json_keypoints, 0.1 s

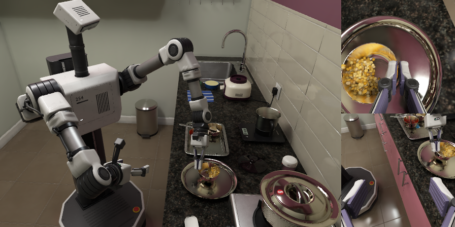R 600 -83 213, -39 78 -48, 88 48 6, 90. L 633 213 59, 44 -49 -75, -85 -49 -17, 3. Camera 1173 -418 801, -65 57 -50, 66 76 0
{"right": {"points": [646.8, -177.5, 270.6, 551.6, -109.6, 209.3, 648.1, -57.4, 215.9]}, "left": {"points": [580.1, 271.8, 149.3, 622.9, 207.4, 56.9, 642.2, 218.5, 60.8]}}

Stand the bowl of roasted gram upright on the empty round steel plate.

{"right": {"points": [646.7, -177.5, 270.7, 551.3, -109.8, 209.4, 648.2, -57.3, 215.9]}, "left": {"points": [579.6, 271.8, 139.0, 623.7, 208.1, 46.8, 640.7, 218.0, 50.3]}}
